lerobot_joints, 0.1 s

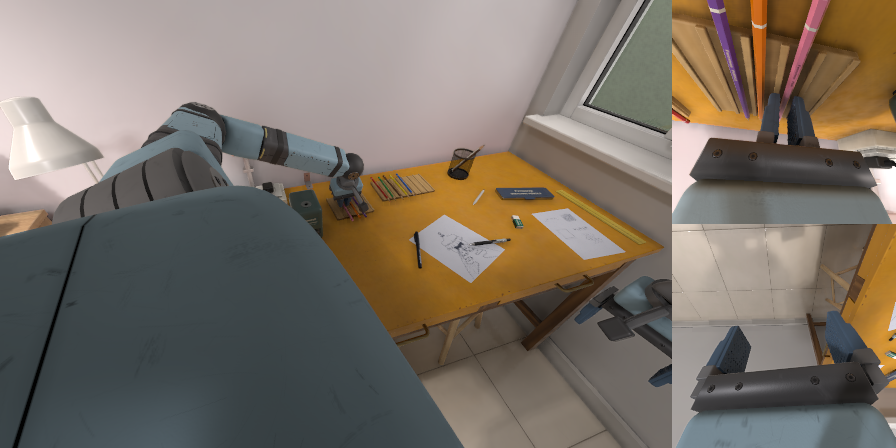R joints 81 9 -90 83 -98 87 -105, 588 52 182, 0 0 -100, 0 100 0, 94. L joints 16 81 -42 88 60 -66 98, 452 745 29, 3 32 -95, -100 10 0, 14. Torso joints 276. Camera 104 75 602, 32 67 -67, 90 -43 0
{"right_j1.pos": 81.2, "right_j2.pos": 8.6, "right_j3.pos": -90.3, "right_j4.pos": 83.1, "right_j5.pos": -98.5, "right_j6.pos": 87.3, "right_j7.pos": -105.3, "right_grip.pos": 100, "left_j1.pos": 16.0, "left_j2.pos": 80.7, "left_j3.pos": -41.7, "left_j4.pos": 87.9, "left_j5.pos": 60.3, "left_j6.pos": -65.6, "left_j7.pos": 97.7, "left_grip.pos": 15, "t1.pos": 275.6}

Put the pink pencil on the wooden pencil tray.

{"right_j1.pos": 81.2, "right_j2.pos": 8.6, "right_j3.pos": -90.3, "right_j4.pos": 83.1, "right_j5.pos": -98.5, "right_j6.pos": 87.3, "right_j7.pos": -105.3, "right_grip.pos": 100, "left_j1.pos": 16.0, "left_j2.pos": 80.8, "left_j3.pos": -41.7, "left_j4.pos": 88.0, "left_j5.pos": 60.3, "left_j6.pos": -65.7, "left_j7.pos": 97.7, "left_grip.pos": 22, "t1.pos": 275.7}
